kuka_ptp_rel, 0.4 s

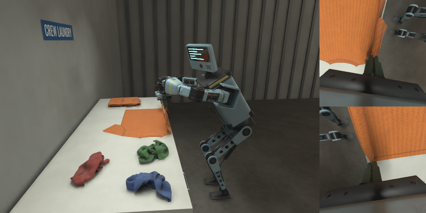R joints 123 47 -87 93 96 -98 -44, 534 -276 874, -13 0 -99, 99 1 -13, 3. L joints 137 40 -90 88 107 -104 -40, 536 233 979, -13 0 -99, -99 0 13, 4. Torso joints 328. Base. Camera 660 1853 1489, -5 -95 -29, -100 5 -2

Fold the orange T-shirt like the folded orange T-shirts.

R: PTP_REL {A1 -0.25, A2 1.26, A3 0.24, A4 2.58, A5 0.09, A6 0.07, A7 1.32}
R: GRIP(5.4)
L: PTP_REL {A1 0.03, A2 1.24, A3 0.37, A4 2.66, A5 0.40, A6 0.04, A7 1.53}
L: GRIP(5.5)
SET_base({forward 8.5, left 0.0, turn_left 0.00})
